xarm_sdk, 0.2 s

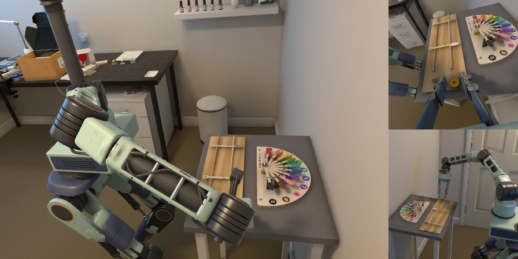R 492 -225 53, -9 69 -72, 99 12 0, 35. Base. Camera 549 -745 648, -20 82 -54, 98 17 -10
arm.set_servo_cartesian([491.5, -225.3, 53.0, 179.9, -44.1, 97.2])
arm.set_gripper_position(218)
base.move(0.0, 0.0, 0.0)

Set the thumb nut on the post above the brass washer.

arm.set_servo_cartesian([490.9, -226.3, 42.8, 179.9, -44.2, 96.7])
base.move(-0.1, 0.0, 0.0)
